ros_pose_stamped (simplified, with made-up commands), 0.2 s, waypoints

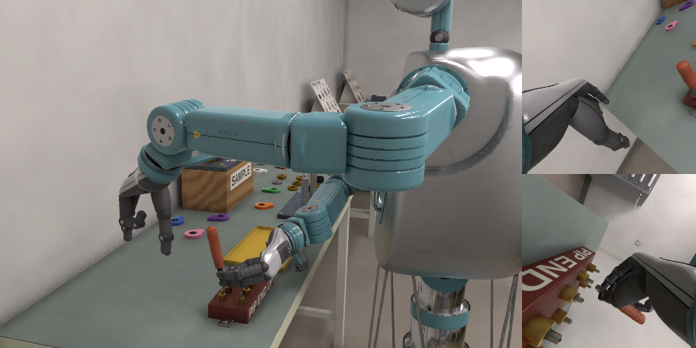R 392 294 80, 88 36 -29, -37 93 4, 4, tips 15 36 124, 21 55 125, 3 56 124. L 461 455 207, 0 0 -100, -95 32 0, 51, tips 15 -1 125, 15 -92 125, 6 -44 74. Base. Camera 30 1142 517, 32 -92 -25, -95 -33 0
right_pose: {position: {x: 0.3925, y: 0.2943, z: 0.0805}, orientation: {x: -0.139, y: 0.792, z: 0.128, w: 0.581}}
right_gripper: {position: 0.0037}
right_thumb: {thumb_x: 0.0154, thumb_y: 0.0365, thumb_z: 0.1244}
right_index: {index_x: 0.0207, index_y: 0.0547, index_z: 0.1250}
right_middle: {middle_x: 0.0033, middle_y: 0.0557, middle_z: 0.1244}
left_pose: {position: {x: 0.4608, y: 0.4549, z: 0.2066}, orientation: {x: 0.583, y: -0.812, z: -0.001, w: 0.002}}
left_gripper: {position: 0.0513}
left_thumb: {thumb_x: 0.0152, thumb_y: -0.0015, thumb_z: 0.1246}
left_index: {index_x: 0.0151, index_y: -0.0920, index_z: 0.1253}
left_middle: {middle_x: 0.0062, middle_y: -0.0436, middle_z: 0.0742}
base: {forward: 0.0000, left: 0.0000, turn_left: 0.000}

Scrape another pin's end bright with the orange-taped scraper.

right_pose: {position: {x: 0.3706, y: 0.2934, z: 0.0821}, orientation: {x: -0.139, y: 0.792, z: 0.128, w: 0.581}}
right_gripper: {position: 0.0000}
right_thumb: {thumb_x: 0.0208, thumb_y: 0.0707, thumb_z: 0.1073}
right_index: {index_x: 0.0194, index_y: 0.0310, index_z: 0.1123}
right_middle: {middle_x: 0.0046, middle_y: 0.0458, middle_z: 0.1195}
left_pose: {position: {x: 0.4606, y: 0.4549, z: 0.2069}, orientation: {x: 0.583, y: -0.812, z: -0.001, w: 0.002}}
left_gripper: {position: 0.0512}
left_thumb: {thumb_x: 0.0153, thumb_y: -0.0015, thumb_z: 0.1246}
left_middle: {middle_x: 0.0062, middle_y: -0.0436, middle_z: 0.0743}
base: {forward: -0.0002, left: 0.0000, turn_left: 0.000}
